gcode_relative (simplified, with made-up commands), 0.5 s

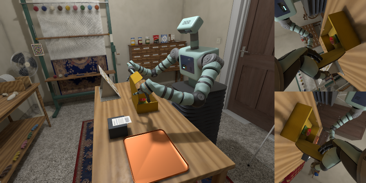R 569 -161 188, 69 52 -50, -60 80 0, 40, tips 13 13 104, 17 65 105, 4 66 105. L 585 125 187, 63 -59 -51, 69 73 0, 40, tips 13 -13 104, 17 -65 105, 4 -66 105. Base. Camera 788 999 576, -22 -90 -39, -96 26 -6

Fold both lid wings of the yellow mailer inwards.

T1 G91 G1 X-7.9 Y1.7 Z-6.8 A13.1 B11.6 C-8.8 S40.0
T2 G91 G1 X-8.5 Y-0.2 Z-6.8 A-11.9 B12.8 C9.2 S39.3
